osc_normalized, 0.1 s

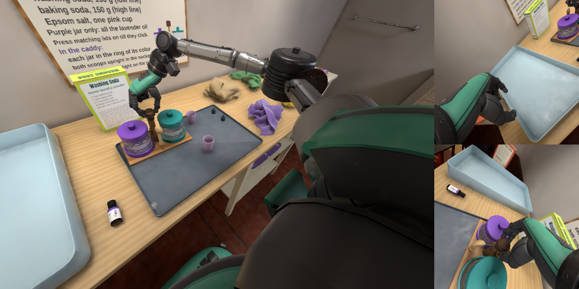R 590 -195 160, 0 0 -100, 30 95 0, 26, tips 12 25 124, 26 66 125, 6 64 124, -10 43 56, -22 42 50. L 407 386 298, -1 -1 -100, -97 26 1, 29, tips 15 -17 124, 15 -78 125, 6 -44 74, -10 -40 66, -22 -39 59. Base. Head -42 42. Camera 116 -56 494, 46 -50 -73, -66 -74 8

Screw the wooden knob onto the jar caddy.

[0.000, 0.000, 0.000, 0.000, 0.000, 0.000, 0.77, 0.000, 0.000, 0.000, 0.000, 0.000, 0.000, 0.000, 0.000, 0.000, 0.000, 0.000, 0.000, 0.000, 0.000, 0.000, 0.000, 0.000, 0.000, 0.000, 0.000, 0.000, 0.40, 0.000, 0.000, 0.000, 0.000, 0.000, 0.000, 0.000, 0.000, 0.000, 0.000, 0.000, 0.000, 0.000, 0.000, 0.000, 0.000, 0.000, 0.000, 0.000, 0.000]
